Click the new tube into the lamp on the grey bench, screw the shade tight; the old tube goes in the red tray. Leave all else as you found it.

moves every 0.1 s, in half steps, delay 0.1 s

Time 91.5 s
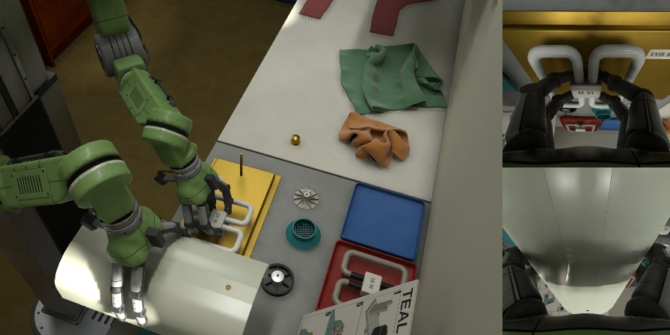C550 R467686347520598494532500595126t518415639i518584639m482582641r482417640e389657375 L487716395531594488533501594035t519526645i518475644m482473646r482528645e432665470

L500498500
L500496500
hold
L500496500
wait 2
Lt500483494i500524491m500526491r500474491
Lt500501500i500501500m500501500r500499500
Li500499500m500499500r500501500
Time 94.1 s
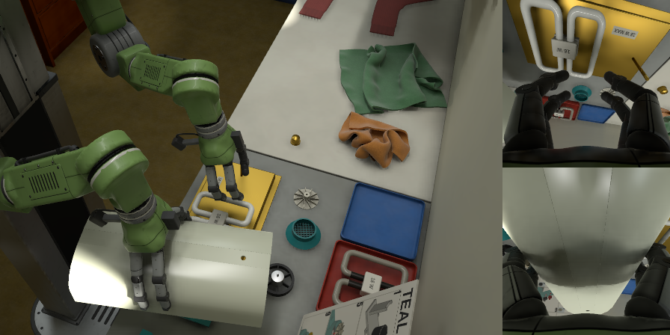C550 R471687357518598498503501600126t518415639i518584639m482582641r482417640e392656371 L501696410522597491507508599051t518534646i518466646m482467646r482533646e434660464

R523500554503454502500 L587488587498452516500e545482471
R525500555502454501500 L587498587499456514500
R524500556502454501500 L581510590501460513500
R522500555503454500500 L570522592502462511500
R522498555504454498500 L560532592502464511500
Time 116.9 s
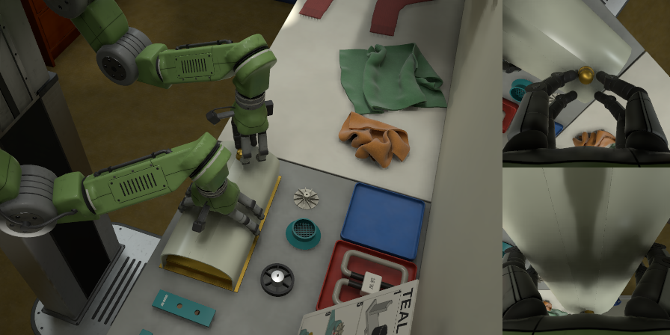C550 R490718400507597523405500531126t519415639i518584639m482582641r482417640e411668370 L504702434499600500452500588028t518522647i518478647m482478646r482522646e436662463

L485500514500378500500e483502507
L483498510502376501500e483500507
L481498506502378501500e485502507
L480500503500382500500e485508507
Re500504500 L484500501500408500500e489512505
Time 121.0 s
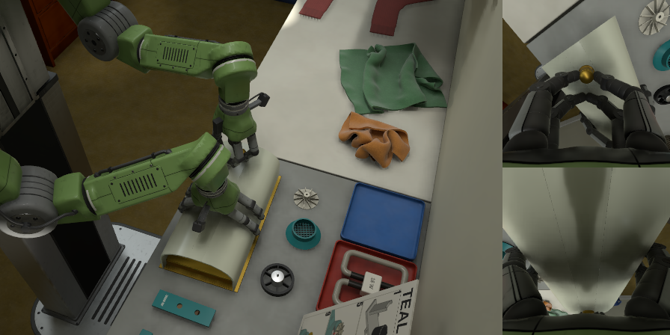C550 R490718400507597522405500531126t518415639i518584639m482582641r482417640e411669370 L496702429500600500546499411016t518516646i518484646m482494642r482506642e428650467

L496498519500620500500e490502503
L500500520500614500500e494502501
L502500514501590498500e496498499
L501498508501560498500e498496499
L499498504500532500500
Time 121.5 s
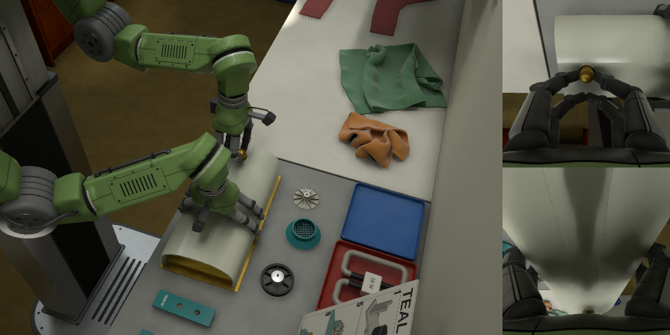C550 R490718400507597522405500531126t518415639i518584639m482582641r482417640e411668370 L496702433500600500456500410016t518516646i518484646m482494642r482506642e427650467

hold
hold
hold
L497498500500496500500t500493497i500509497m500502499r500498499
L498498499500490500500t500501500i500501500m500501500r500499500
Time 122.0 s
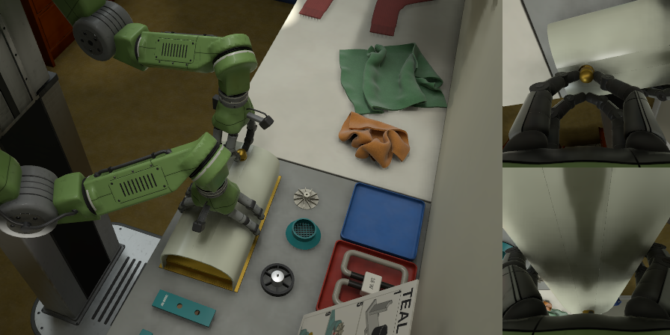C550 R490718400507597522405500531126t518415639i518584639m482582641r482417640e411668370 L496702434500600499449499414017t518516646i518484646m482494642r482506642e427649467

L497500498501478498500i500499500m500499500r500501500
L496500495501462498500t500501500i500499500m500498500r500502500
L495498489500428500500t500502500i500498500m500498500r500502500
L496498485500396500500t500502500i500497500m500497500r500503500
L501498481500380500500t500504500i500496500m500492502r500508502
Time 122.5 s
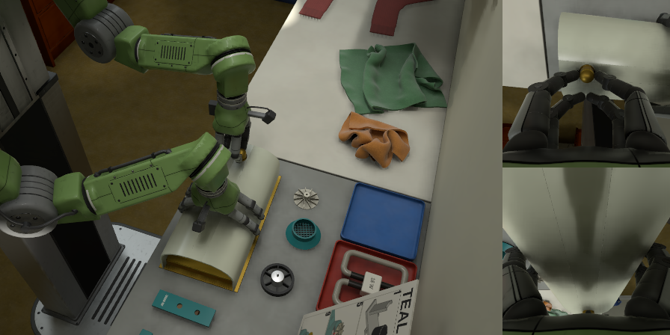C550 R490718400507597522405500531126t518415639i518584639m482582641r482417640e411668370 L495702432501600500496500400023t518520647i518481647m482491643r482509642e428652467

L504500481500378500500m500490503r500510503
L507500483500378500500t500501500m500491503r500509503
L509500484500376500500m500494502r500507502
L511500488500376500500m500496501
L514498491500378500500
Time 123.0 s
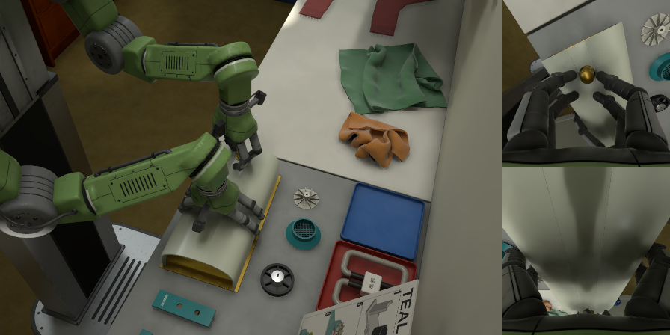C550 R490718400507597522405500531126t518415639i518584639m482582641r482417640e411668370 L497702428500600500586500450028t518522647i518478647m482480646r482520646e432658465

Rt501526508i500454510 L518498496500378500500
L518498498500378500500
L516500504500376500500
L515500506500378500500e513508492
L513500509500378500500e508500496
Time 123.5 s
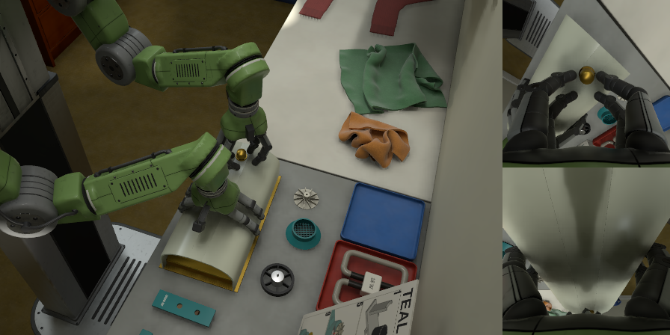C550 R490718400507597523405500531126t519415639i518584639m482582641r482417640e411668370 L502702428500600500585500553028t518522647i518478647m482479646r482521646e437662462

L512498514500378500500e504498498
L508500516500378500500e500500500
L504498518500378500500e499500502
L499498519500378500500e495500504
L497498518500378500500e492500504
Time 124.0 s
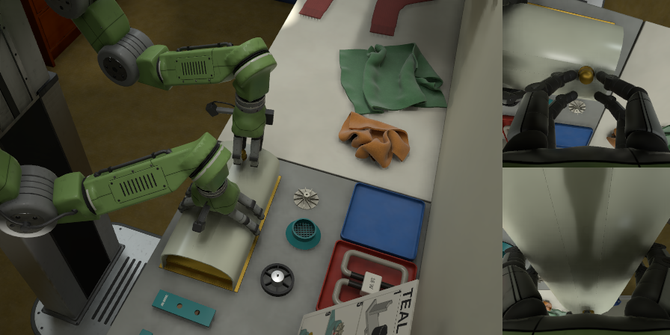C550 R490718400507597523405500531126t519415639i518584639m482582641r482417640e411668370 L504702432500600500493500600028t518522647i518478647m482479646r482521646e437662462

L493500517500378500500e489500505
L488500516500378500500e485500507
L485500514500376500500e483500507
L483500510500376500500e483498507
L481500506502376501500e483502507
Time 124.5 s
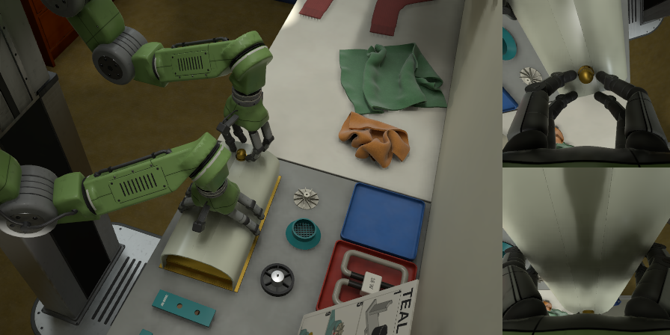C550 R490718400507597523405500531126t519415639i518584639m482582641r482417640e411668370 L502702436500600499409500541028t518522647i518478647m482479646r482521646e433662464

L480498503500384500500e487506505
Re500504500 L484500501500408500500e492512504
L490500500500438500500
L496498499500468500500
hold
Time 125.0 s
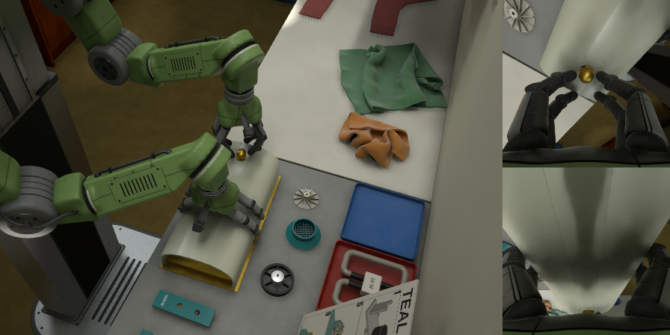C550 R490718400507597523405500531126t519415639i518584639m482582641r482417640e411669370 L499702436500600499404500472028t518522647i518478647m482479646r482521646e431664465

hold
hold
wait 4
L500500500t500494500i500506500m500504501r500496501
L500500500500502500500
L500500500500504500500t500494500i500506500m500505500r500496500
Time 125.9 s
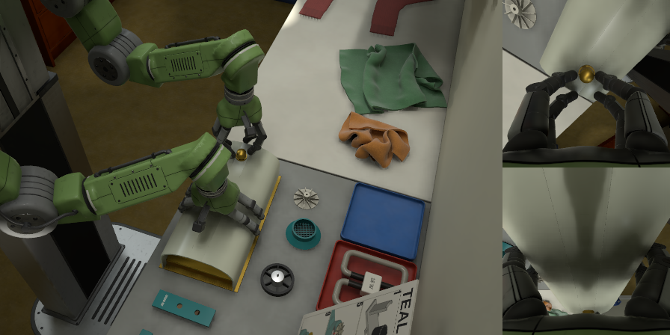C550 R490718400507597523405500531126t519415639i518584639m482582641r482417640e411669370 L499702436500600499404500472020t518518647i518482647m482481647r482519647e432664465

L500500500500506500500t500497499i500504499m500504499r500496499
L500500500500510500500t500489495i500515494m500514494r500486494
L500500500500516500500t500483491i500524488m500522489r500478489
L504500501500536500500t500483492i500524488m500519490r500481490
L509498501500560500500t500483493i500524489m500512495r500488495
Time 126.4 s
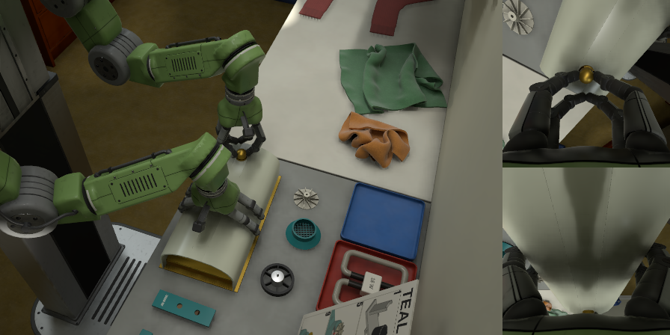C550 R490718400507597523405500531126t519415639i518584639m482582641r482417640e411669370 L499703436500600500401500486016t518515646i518484646m482494641r482506641e432664464

L513498499500586500500t500482492i500526488m500513494r500487494
L515498496500606500500t500481492m500514494r500486494
L515498493500616500500t500482492i500525488m500513494r500487494
L513498489498620499500t500483493i500524490m500511495r500489495
L511498485498620499500t500485494i500522491m500510496r500490496
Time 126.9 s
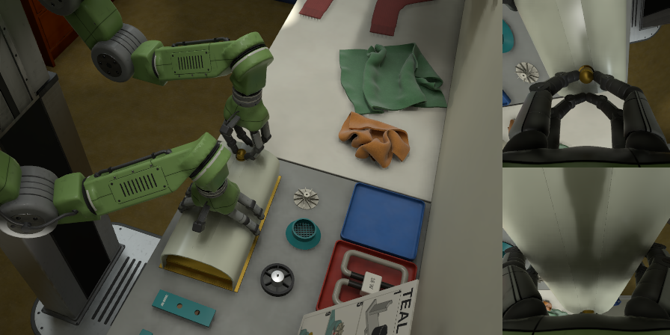C550 R490718400507597523405500531126t519415639i518584639m482582641r482417640e411669370 L503703435499600500428499569016t518515646i518484646m482494642r482506642e435660463

L507498483498620499500t500486494i500521491m500508496r500492496
L503498482500618500500t500487495i500519492m500507497r500493497
L498498482500620500500t500488495i500517493m500505497r500495497e503478500
Re498494499 L496498482500620500500t500489496i500516494m500504498r500496498e499476502
Re500500500 L492500484498618499500i500515494r500497498e496476502
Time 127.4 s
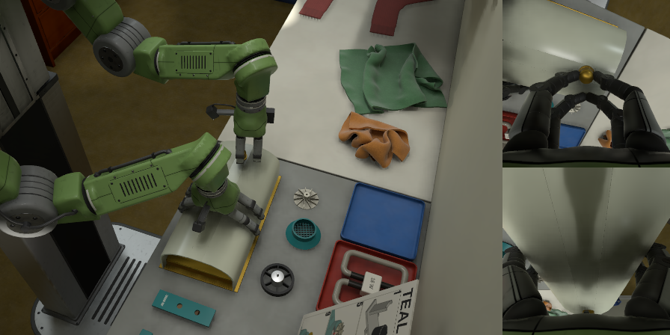C550 R490718400507597523405500531126t519415639i518584639m482582641r482417640e411668370 L504702430499600501525500597016t518516646i518484646m482494643r482506643e436655462

L488500486498618499500t500490496m500503499r500497499
L484498488500618500500
L483500490500620500500
L480500493500620500500i500514495r500497499
L480498498500618500500m500503499
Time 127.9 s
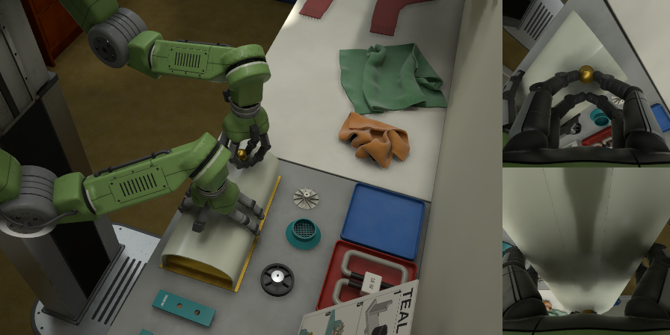C550 R490718400507597523405500531126t519415639i518584639m482582641r482417640e411668370 L501703427500600501597500526016t519516646i518484646m482494643r482507643e434650464

L479500502500618500500
L481500506500620500500e482496512
L480500510500620500500e482502512
L483498513500618500500e483504510
L487498515500618500500e484506508
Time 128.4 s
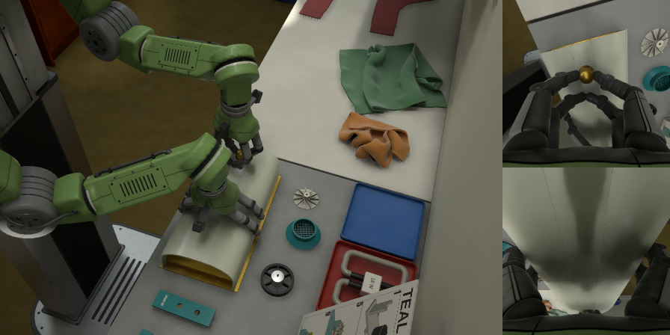C550 R490718400507597523405500531126t519415639i518584639m482582641r482417640e411669370 L497702428501600500571500429016t519516646i518484646m482494643r482507643e430649466

Re500496500 L490500517500620500500e485512507
L493500520500620500500e489510505
L498498520500618500500e492502501
L500500520500614500500e494502501
L502500514500590500500e497500500
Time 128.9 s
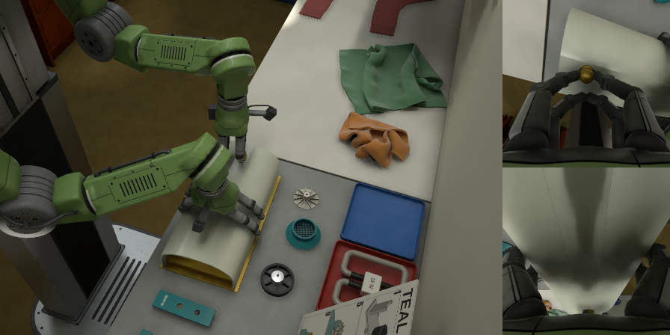C550 R490718400507597523405500531126t519415639i518584639m482582641r482417640e411668370 L496703433500600499475499403016t519516646i518484646m482494643r482507643e427650467

L503500510500562500500e498498499
L501498506500532500500
hold
hold
hold
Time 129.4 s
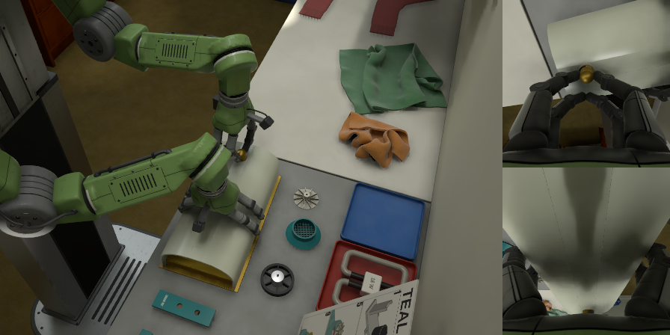C550 R490718400507597523405500531126t519415639i518584639m482582641r482417640e411668370 L496703434500600499448499414016t519516646i518484646m482494643r482507643e427650467

L498500499500496500500t500495498i501507497m500501499r500499499
L498500499500490500500t500499500i500501500m500501500r500499500
L497498498500478500500t500501500i500499500m500499500r500501500
L496498495501460498500t500502500i500499500m500498500r500502500
L495500489501428498500i500498500m500497500r500503500
L497500483500398500500t500502500i500497500m500497500r500503500
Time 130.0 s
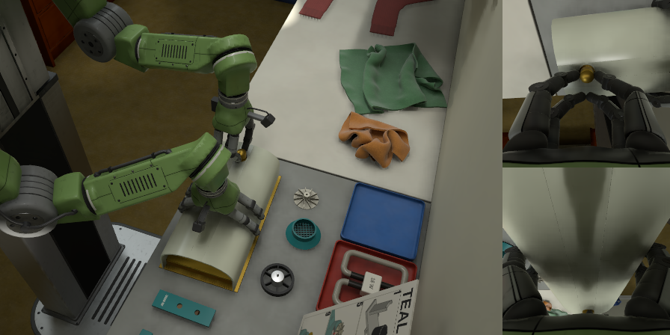C550 R490718400507597523405500531126t519415639i518584639m482582641r482417640e411668370 L496703433500600500468500405021t519519647i518482647m482492643r482508643e427651467

L498500482499380502500t500504500i500496500m500491502r500509502
L503498482500378500500t500503500m500490503r500510503
L507500483500378500500t500501500m500491503r500509503
L509500484500376500500
L512500487500376500500m500497501r500503501
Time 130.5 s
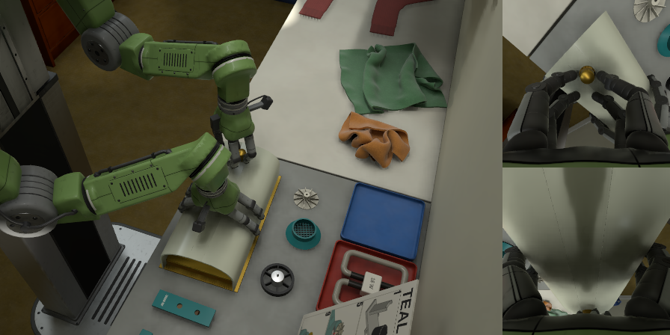C550 R490718400507597523405500531126t519415639i518584639m482582641r482417640e411668370 L497703429501600500565500424028t519522647i518478647m482481646r482519646e431657465

L516498492500376500500m500498500
L518498496500378500500
L517498500500378500500m500499500r500501500
L518500503500378500500
L515500506500378500500e516508492
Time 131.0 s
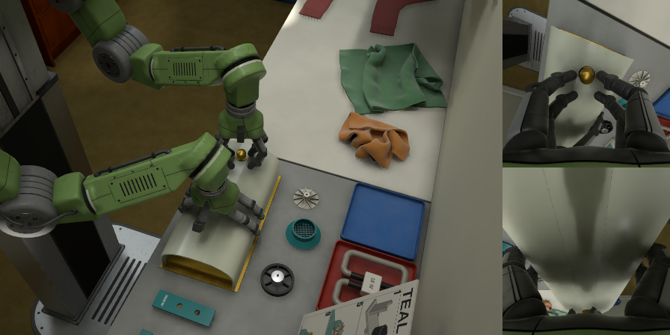C550 R490718400507597523405500531126t519415639i518584639m482582641r482417640e411668370 L501702427500600500597500523028t519522647i518478647m482479647r482521647e436662462

L513500509500378500500e509502494
L511498513500378500500e504498498
Rt499526509i501453510 L508500516500376500500e503500500
L504498518500376500500e499500502
L500500520500378500500e495500504
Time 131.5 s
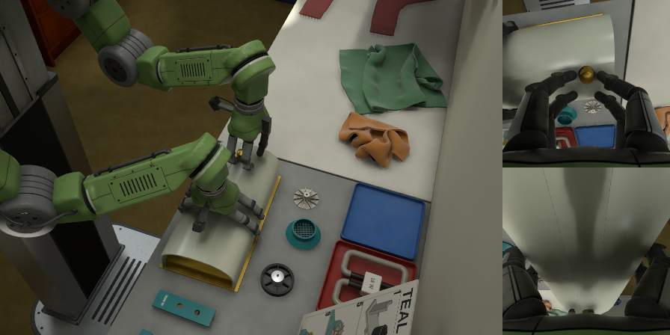C550 R490718400507597523405500531126t518415639i518584639m482582641r482417640e411668370 L504703430500600500525500597028t519522647i518478647m482478647r482522647e438663462

L496500519500378500500e492500504
L493500517500378500500e489500505
L489498515500376500500e487500505
L485498514500378500500e484498506
L483500513500378500500e483498507
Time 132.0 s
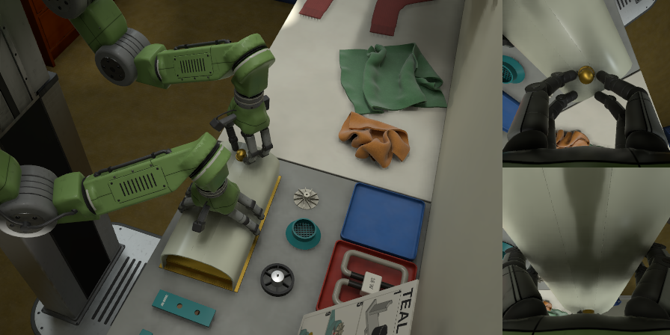C550 R490718400507597522405500531126t518415639i518584639m482582641r482417640e411668370 L503702435500600500426500568028t519522647i518478647m482478647r482522647e435663463

L483500507500378500500e483500507
L480500503500382500500
L483498500500408500500
L488498499500438500500
L496500499500470500500
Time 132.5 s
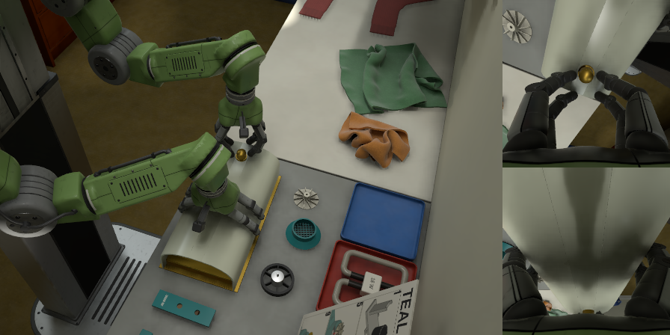C550 R490718400507597522405500531126t518415639i518584639m482582641r482417640e411668370 L499702436500600499402500480028t519522647i518478647m482478647r482522647e431664465

hold
L498500499500498500500
hold
hold
L500498500500502500500t500496500i500503500m500503500r500497500
Lt500494500i500506500m500505500r500495500
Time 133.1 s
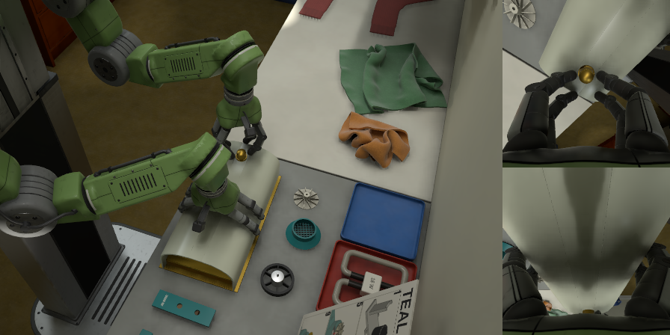C550 R490718400507597522405500531126t518415639i518584639m482582641r482417640e411668370 L499703436500600499404500471028t519522647i518478647m482479647r482522647e431665465

L499500502500504500500t500494500m500505500r500495500
L499500502500506500500t500498500i500502500m500502500r500498500
L500500500500510500500t500493497i500509496m500509497r500491497
L502500501500516500500t500486494i500520491m500518492r500481492
L504500501500536500500t500482492i500525488m500523489r500477489
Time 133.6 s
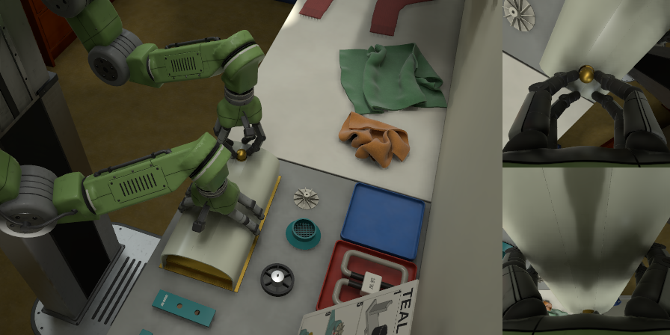C550 R490718400507597522405500531126t518415639i518584639m482582641r482417640e411668370 L499703436500600499403500477018t519516647i518483646m482488645r482513645e432664464

L509498501500560500500t500484493i500523490m500514493r500486493
L513498499500586500500t500483493r500489495
L515498496500606500500t500484494i500521491m500510496r500490496
L514498491500618500500t499485494i500520492m500509496r500491496
L513498489498620499500t499486495i500519493m500508497r500492497
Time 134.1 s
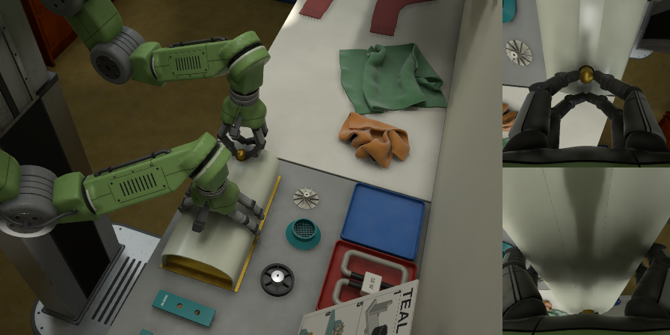C550 R490718400507597522405500531126t518415639i518584639m482582641r482417640e411668370 L502703436499600500410499544016t519516647i518484646m482494642r482506643e434661463

Re500502500 L509498487498620499500t500487495i500517494m500506498r500494498e507476497
L508500486500618500500t500489495i500516494m500504498r500496498
L503500482500618500500t500491496i500514495m500502499r500498499
L501498481498618499500t500493497i500512496m500501500r500500499
L496498482498620499500i500511496m500499500r500501500
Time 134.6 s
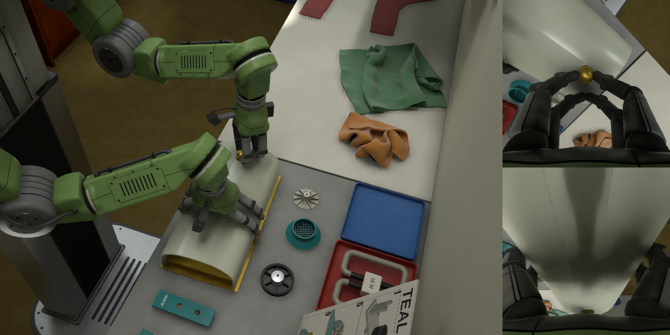C550 R490718400507597522405500531126t518415639i518584639m482582641r482417640e411668370 L504703432499600500494500600017t518516647i518483647m482493643r482507643e436656462

L493500483500618500500t500492497i500512496m500501500r500499500
L489500485500620500500t500491497i500514495m500502499r500497499
L485498487498620499500t500490496m500504498r500496498
Re500502500 L483498490498620499500i500514495e484476508
L480500493500618500500m500503499r500497499
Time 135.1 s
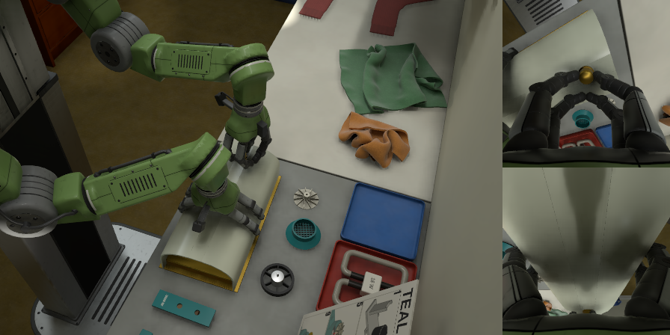C550 R490718400507597522405500531126t518415639i518584639m482582641r482417640e411668370 L502703428500600500584500555017t519516647i518483647m482493643r482507643e435651463

L481500496500618500500i500513495r500498499
L480500500500618500500
L479498505498618499500e482496512
L483498507498614499500e483504510
L485500507500590500500e487502508
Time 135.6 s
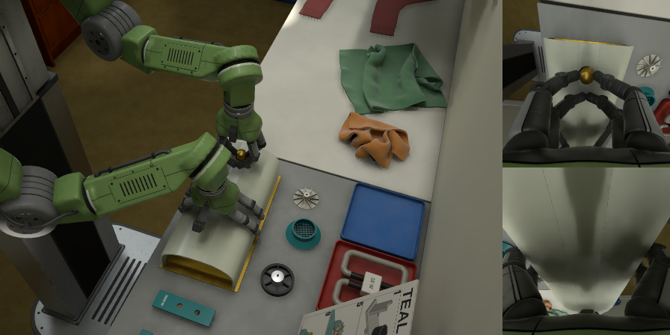C550 R490718400507597522405500531126t518415639i518584639m482582641r482417640e411669370 L498703428501600500589499455017t519516647i518484646m482494643r482507643e431649466

L491500506500560500500e492500504
Re500494500 L495500504500530500500e496504502
hold
Lt499489496i500513495m500503498r500496498
L497498500500500500500
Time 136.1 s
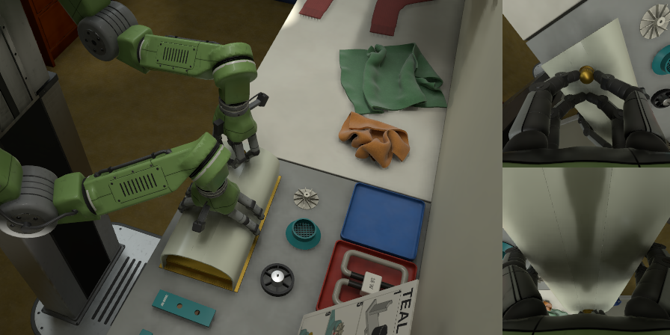C550 R490718400507597522405500531126t518415639i518584639m482582641r482417640e411668370 L497703429501600500567500426016t519516647i518484646m482494643r482507643e430649466

hold
Lt499485494i500519492m500508496r500491496
Lt499475487i500533482m500522487r500478487
L497500500500502500500t499465479i500544469m500534476r500467476
L497498500500504500500i500544469m500533476r500467476
L497498500500508500500t500465479i500545469m500533476r500467476
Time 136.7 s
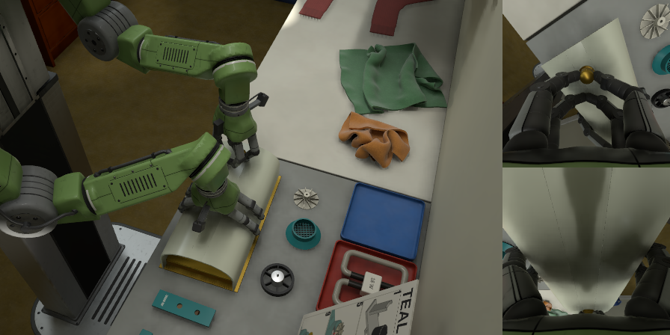C550 R490718400507597522405500531126t518415639i518584639m482582641r482417640e411668370 L497703429501600500566499425014t519515646i518485646m482496642r482505642e430649466

L496498502500516500500
L495498504500526500500e497506500
L495498506500542500500
L494498508500554500500e493504503
Re500494500 L495498511501558498500e493506503
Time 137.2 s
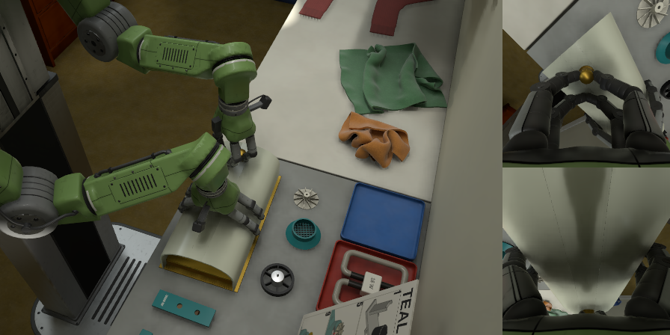C550 R490718400507597523405500531126t518415639i518584639m482582641r482417640e411669370 L496703429500600499547499412014t519515646i518485646m482496642r482505642e429649467

L496498509501558498500e493508503
L496498509500552500500e496504502
L497498508500542500500e497502500
L499498504500526500500
hold
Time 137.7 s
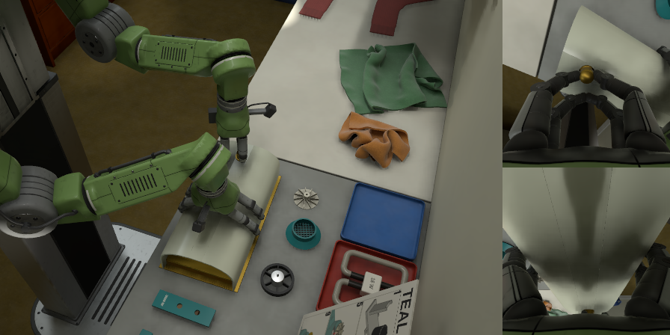C550 R490718400507597523405500531126t518415639i518584639m482582641r482417640e411668370 L495703431500600499505499400014t520515646i518485646m482496642r482505642e428651467

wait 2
Rt501519507i500465510m500447509r500558509 L494498501t499473486i501536479m500526483r500474483
Rt500506503i500489505m500483507r500519507 Lt500490496i500514495m500510495r500490495
Rt500499500i500501500m500501500r500499500 Lt500501500i500500501m500500501r500500501
R497502500t500499499i500501499m500501499r500499499 Lt500501500i500499500m500499500r500501500
R497502500500500500500t500499499i500501499m500501499r500499499 Lt500501499i500499499m500499499r500501499
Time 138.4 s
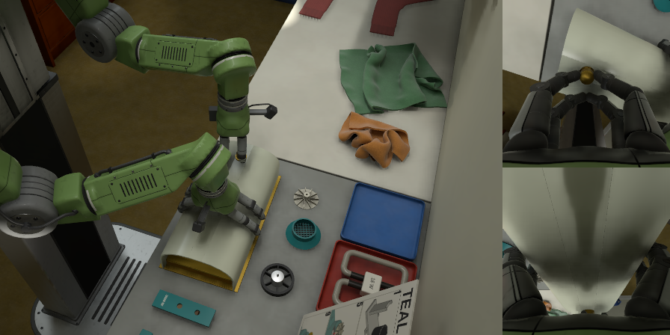C550 R490718400507597522405500531126t518412638i518586638m482585640r482414639e411669370 L496703432500600499503499400019t520518647i518483647m482493643r482507643e428651467

Rt500499499i500502499m500501499r500499499 Lt500501499i500498499m500499499r500501499
Rt500494495i500507497m500505496r500495497 Lt499504500i500495500m500493501r500507501
Rt500488489i500514492m500513492r500487491 Lt499511500i500488500m500484503r500516503
Rt500488490m500515491r500485491 Lt499512500i500488500m500481503r500519503
Ri500508495m500511493r500490494 Lt499507500i500492500m500484502r500515502
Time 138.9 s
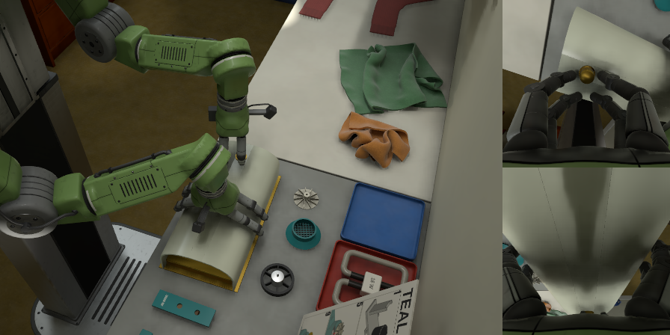C550 R490718400507597522405500531126t518402628i518599631m482597632r482401631e411669370 L495703432500600499503499400039t519528646i518473646m482480645r482521645e428651467

Rt500497498 Lm500491501r500509501
Rt500498499i500501499 Lm500495501
Rm500501499 L498496499
L498484499
R500496500 L500470500
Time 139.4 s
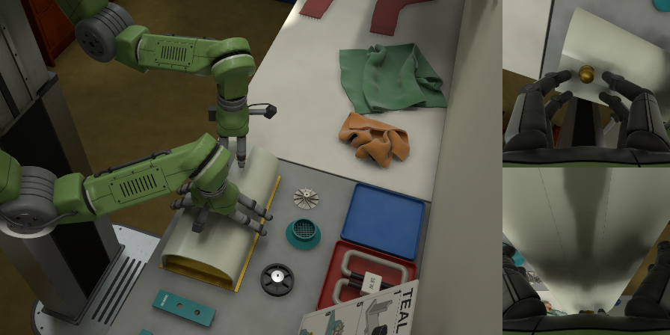C550 R490718400507597522405500531126t518399627i518602629m482601629r482398629e411669370 L495702431500600499503499400045t518530646i518470646m482470646r482529646e428650467

R500484500 L504456498498494496500
R498470499 L512448494496488492500
R497456500 L519450487492482487500
R497448500 L526456484488476482500
R499434502 L529462484487472481500
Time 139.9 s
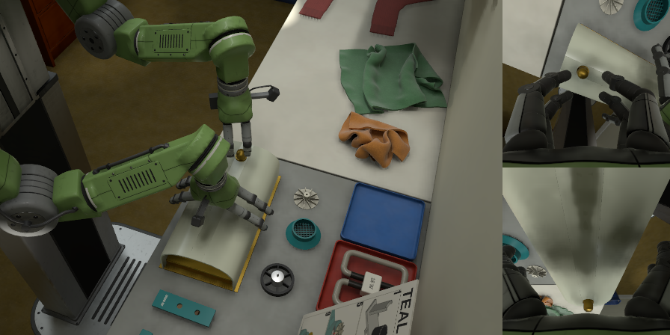C550 R490710400508597522405500531126t518399627i518602629m482601629r482398629e412667371 L500690429509599495515493401045t518530646i518470646m482470646r482529646e428649467

R499424502 L529464484487472481500
R500420500 L526466484486476482500
R498426499 L523470485486480485500
R498442499 L517480490490484490500
R499460502 L510486493493490493500
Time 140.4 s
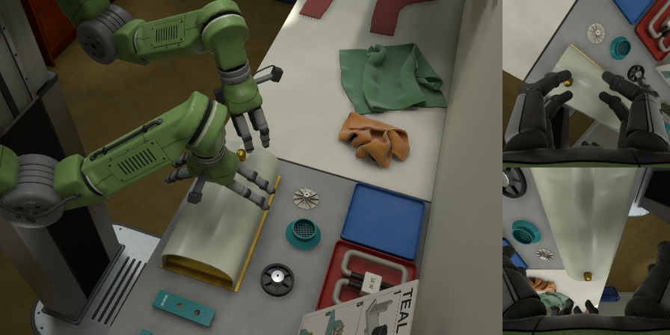C550 R490692400508597523405501531126t518399627i518602629m482601629r482398629e415660371 L507682425525596487532479408045t518530646i518470646m482470646r482529646e429652467

R499480502 L504492498
L500496500498498499500
hold
hold
hold
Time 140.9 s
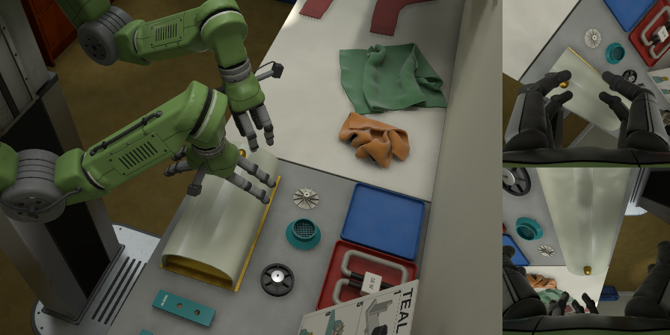C550 R490690400507597522405500531126t518399627i518602629m482601629r482398629e416659371 L508681425526595486534477409045t518530646i518470646m482470646r482529646e429652467

hold
hold
hold
hold
hold
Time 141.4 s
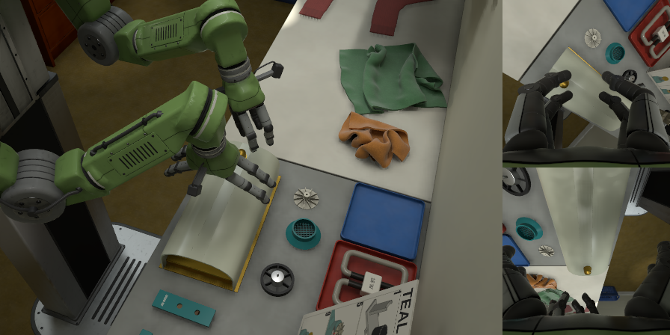C550 R490690400507597522405500531126t518399627i518602629m482601629r482398629e416659372 L508681425526595486534477409045t518530646i518470646m482470646r482529646e429652467

hold
hold
hold
hold
hold
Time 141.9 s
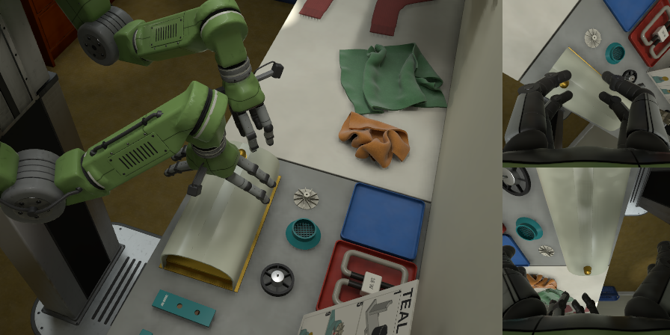C550 R490690400507597522405500531126t518399627i518602629m482601629r482398629e416659372 L508681425526595486534477409045t518530646i518470646m482470646r482529646e429652467

done
